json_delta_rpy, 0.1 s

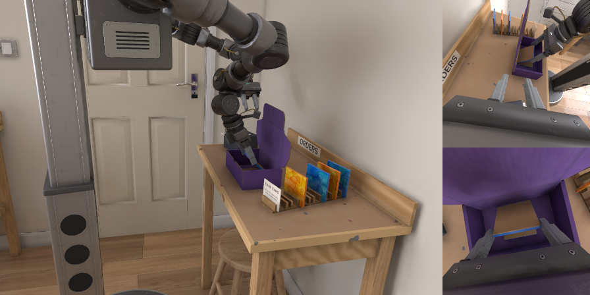R 461 32 878, 44 -7 -89, -16 -99 0, 95. L 573 239 1010, -13 -75 -65, -99 17 0, 35. Base. Camera -64 -917 1260, 38 87 -31, 92 -39 4

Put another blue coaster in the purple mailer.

{"right": {"position": {"x": -3.9, "y": 0.5, "z": -6.4}, "rotation": {"roll": 0.5, "pitch": 2.0, "yaw": 0.0}, "grip": 0.83}}
